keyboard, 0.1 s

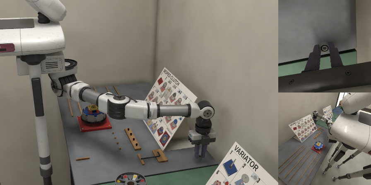R 293 868 1308, -1 100 -1, 96 1 27, 20. Base. Camera 903, 1 40 92, 100 -3 0

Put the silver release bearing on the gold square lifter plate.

> a11 r19 s10 x20
